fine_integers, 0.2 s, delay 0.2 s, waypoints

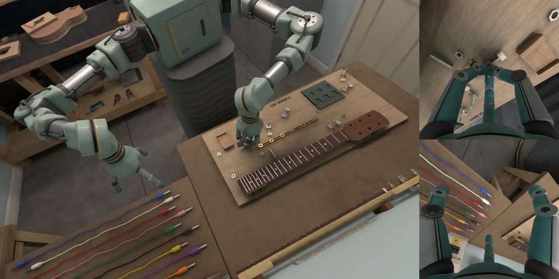R 419 -423 167, 1 0 -100, 0 100 0, 142, tips 0 -82 147, 71 41 147, -71 41 147. L 476 -22 50, 0 0 -100, -47 -88 0, 3, tips 0 9 146, 8 -5 146, -9 -4 146. Base. Camera 795 -282 739, -51 17 -84, 53 83 -16
41921,-42284,16689,-4,31352,7,14210,0,-8182,14668,7071,4082,14673,-7070,4080,14674,47555,-2207,5000,-30492,7556,13,295,0,914,14641,802,-512,14613,-875,-432,14609,0,0,0

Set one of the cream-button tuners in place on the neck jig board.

41955,-42317,16644,12,31437,33,14210,0,-8180,14669,7067,4080,14675,-7068,4078,14675,47648,-1962,7770,-30493,7558,10,0,0,287,14348,47,-46,14155,-64,-122,14218,21,-65,0
